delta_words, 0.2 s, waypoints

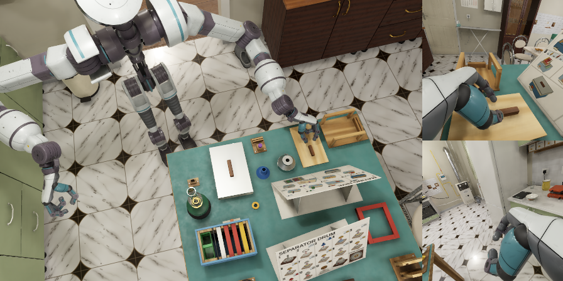R -676 1324 278, 57 70 -43, -60 0 -80, 11, tips 24 36 133, 26 81 136, 9 54 93. L 415 1610 690, 17 80 -58, -97 3 -25, 6, tips 29 -36 154, 30 -81 155, 7 -43 95. Base. Camera 1661, -6 92 39, 100 7 0

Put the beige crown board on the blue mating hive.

R right 0 tipaway 0 open 1t500500500i500499500m500500500 L right 4 down 19 near 17 tipaway 0 open 1t500500500m500500501 B500500500
